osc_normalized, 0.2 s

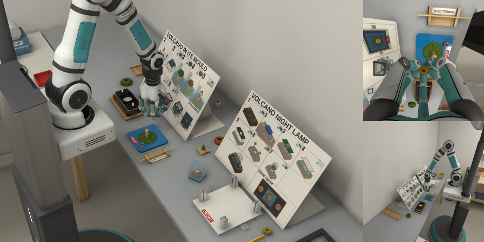R 402 45 979, 0 0 -100, -59 81 0, 19, tips 0 -17 147, 17 -6 147, 11 15 146, -11 14 147, -16 -5 148. Base. Camera -352 -1268 2196, 43 64 -64, 83 -55 0

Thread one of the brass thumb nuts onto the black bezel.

[-0.014, 0.327, 0.048, -0.002, -0.003, 0.409, 0.94, 0.000, 0.000, 0.000, 0.000, 0.000, 0.000, 0.000, 0.000, 0.000, 0.000, 0.000, 0.000, 0.000, 0.000, 0.000, 0.000, 0.000, 0.000]
